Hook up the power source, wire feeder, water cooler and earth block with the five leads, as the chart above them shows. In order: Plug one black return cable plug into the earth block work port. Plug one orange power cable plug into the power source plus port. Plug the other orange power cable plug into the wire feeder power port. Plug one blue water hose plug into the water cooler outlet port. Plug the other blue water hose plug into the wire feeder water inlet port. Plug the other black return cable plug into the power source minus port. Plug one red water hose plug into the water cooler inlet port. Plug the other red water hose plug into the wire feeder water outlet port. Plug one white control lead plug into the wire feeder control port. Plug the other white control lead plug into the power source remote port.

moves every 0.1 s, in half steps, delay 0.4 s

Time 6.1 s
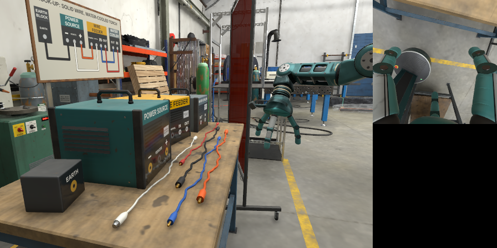C513 R581557456495600504558500582148t500416653i573542653m427542653e632490415

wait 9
R499500498
R497498492502496499500t500506500i495497500m505497500
R494496484503492501500t500512500i490494500m510494500
R489494469506484501500t500511500i490494500m510494500
R486490454508478502500t500509500i491495500m509495500
R482488440510472501500t500506500i491495500m509495500
R477486433511468502500t500505500i491495500m509495500
R476484432512466504500t500505500i491495500m509495500
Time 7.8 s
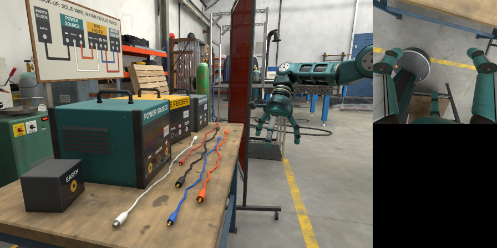C513 R580556455495600505555499583140t500422653i568539653m432539653e632491414

R476484432511466505500t500507500i491495500m509495500
R476486432511466505500t500508500i490495500m510495500
R478488431511464505500t500508500i490494500m510494500
R478488431509464506500t500508500i490494500m510494500
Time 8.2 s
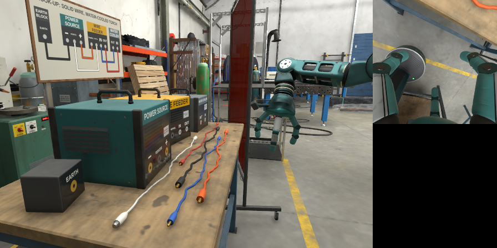C513 R576554443492599511537493592115t500432653i556532653m444532653e633494406

R477490433509466506500t500508500i490494495m510494495
R477494433508466509500t500508500i490494490m510494490
R477498433508466509500t500508500i490494486m510494486
R477500433508466509500t500511495i490494488m510494488
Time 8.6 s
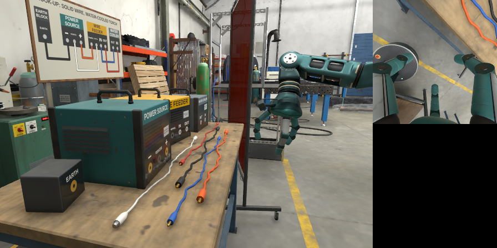C513 R570551428485597517512485598093t500441653i545526653m455526653e635496398

R477500433507466510500t500512491i491495493m509495493
R479500435507466510500t500512488i497498497m503498497
R479500435506466508500t500512488i497498499m503498499
R479500435504466509500t500510492
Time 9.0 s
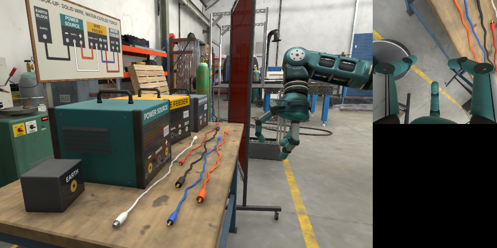C513 R565549413475595519488478597066t500451653i532518644m468518644e637497392

R479500435503464512500t500507497
R479502435503464512500t500501503i492495496m508495496
R479500435503466512500t500493503i499500500m501500500
R477496436502466511500t500499498
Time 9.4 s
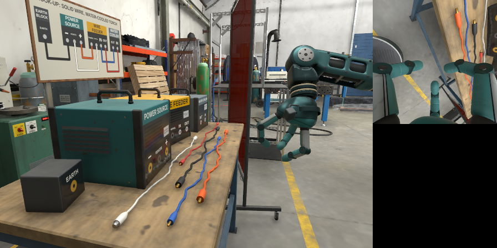C513 R560549398464592516465471589044t500466641i525514637m475514637e638497389

R477492436502464511500t500505496i501500501m499500501
R478482438501464512500t500506497i502501501m498501501
R480476437499466513500
R478468438499466513500
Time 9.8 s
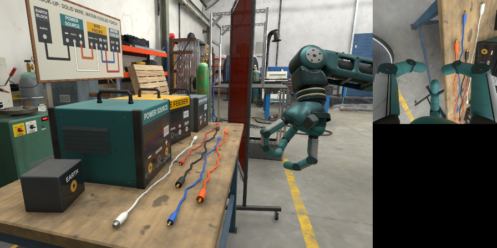C513 R555549384452588508446464576034t500470640i520511635m480511635e638497387

R478462438499464513500
R478460438498464511500
R478462438498466511500
R476462439498466511500
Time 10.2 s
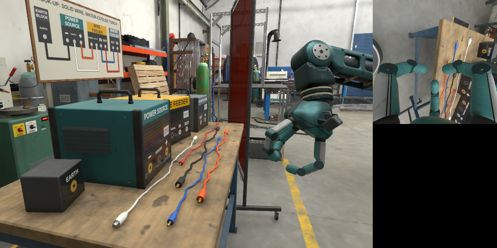C513 R550546371445584497433458561035t500474636i522513636m478513636e635497385

R477462441497466509500
R479466447496468508500
R485474455496474508500
R488480467497482507500
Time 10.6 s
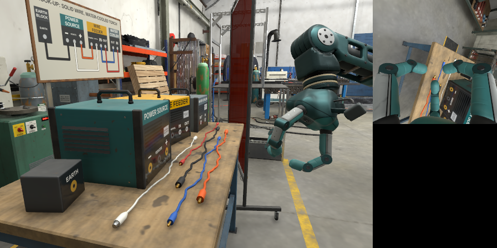C513 R544537355441578479422451540036t500474636i523513637m477513637e629495382

R491486479498488504500
R497494492
hold
R500500500
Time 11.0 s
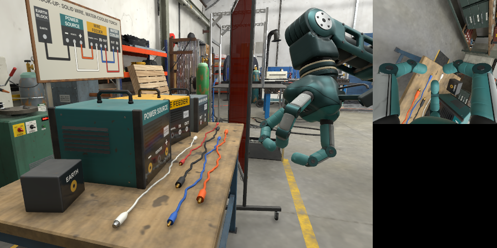C513 R540530343442573463418447522036t500474636i523513637m477513637e622493380

hold
hold
B500500495
B500500487
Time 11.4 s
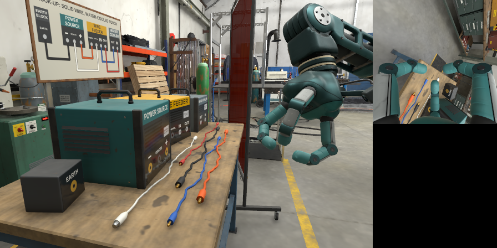C513 R539528340443572460418445518036t500474636i523513637m477513637e620492379

B500500477
R499500503 B500500468
B500500459
R500498503 B500500451
B500500443
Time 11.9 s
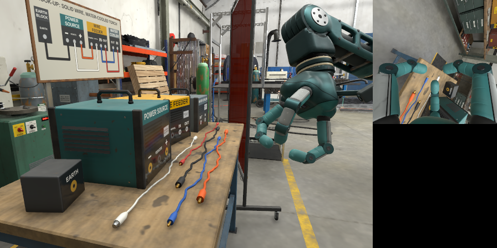C513 R538528343442572461419445520036t500474636i523513637m477513637e621492380

R501500502 B500500437
R501500501 B500500432
B500500428
B500500424
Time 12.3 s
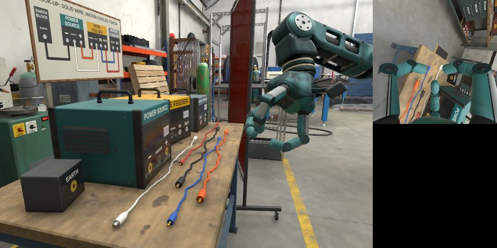C513 R535528361437572469422445531036t500474636i523513637m477513637e622492385

B500500421
B500500419
B500500419
B500500420
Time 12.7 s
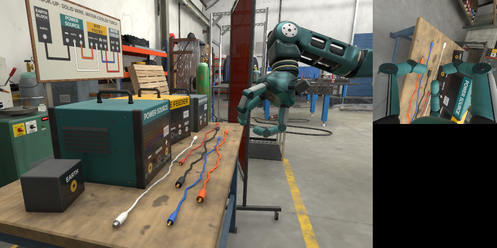C513 R536528390432572483430445547036t500474636i523513637m477513637e625492395

B500500422
B500500425
B500500429
B500500434
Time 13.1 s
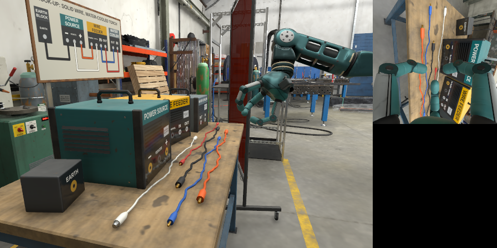C513 R544528421430572500444445562036t500474636i523513637m477513637e632492405

B500500440
B500500447
B500500455
B500500464
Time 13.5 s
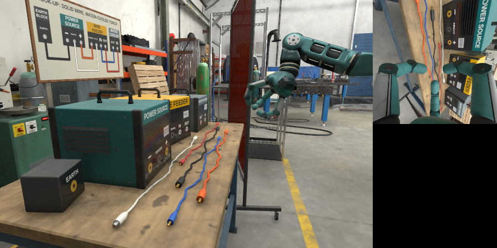C513 R558528448432572515459445573036t500474636i523513637m477513637e640492412

B500500472
R498500498 B500500481
B500500490
R498500498 B502500500
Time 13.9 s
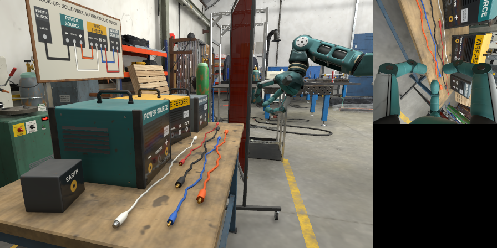C513 R571528464435572526471445579036t500474636i523513637m477513637e647492416

B506500509
B512500519
B518500528
R500502504 B524501537
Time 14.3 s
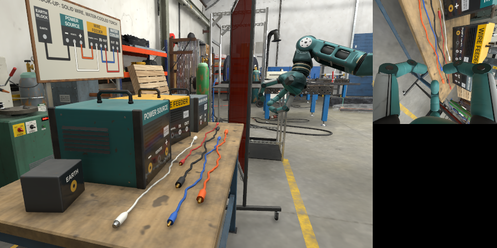C513 R575528468436572529475445580036t500474636i523513637m477513637e650492417

B529501545
B534502551
R498500500 B538502557
B543502563
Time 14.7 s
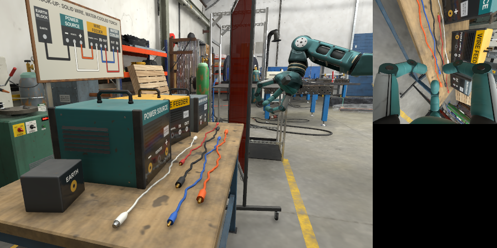C513 R570528468435572525470445578036t500474636i523513637m477513637e648492421

B546503568
R497502504500498500500 B549503574
R498502501 B552504576
B554504579
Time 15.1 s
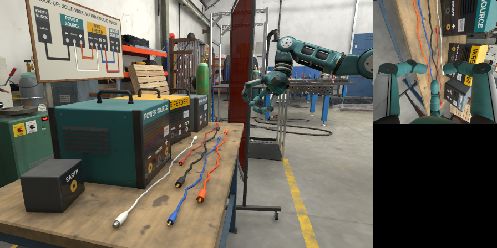C513 R557528466432572514458445572036t500474636i523513637m477513637e643492432

B554504580
B554504580
B554504580
B553504579
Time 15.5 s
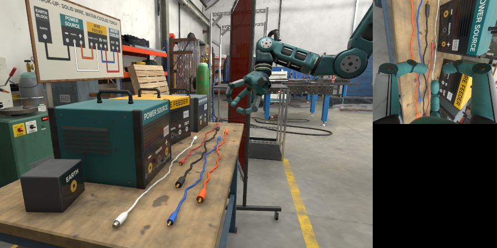C513 R540528460430571498442445560036t500474636i523513637m477513637e631492446

B552504577
B549504573
B546504568
B543503562
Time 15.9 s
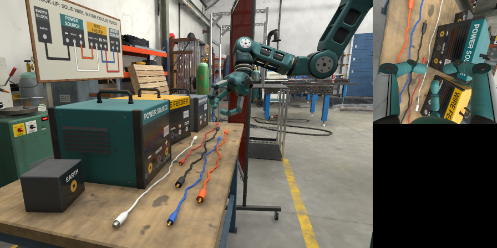C513 R524528450433571480429445544036t500474636i523513637m477513637e616492458

B539503555
B534502550
B529502542
R503498501 B524502534
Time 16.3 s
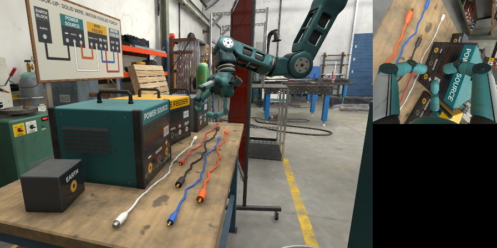C513 R511528437439572466421445527036t500474636i523513637m477513637e599492466

B519501526
R502500499 B513501517
R501500502500502500500 B506501510
hold
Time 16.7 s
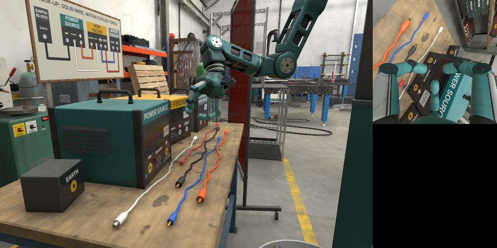C513 R505528429444572458418445516036t500474636i523513637m477513637e586492469

hold
hold
hold
hold
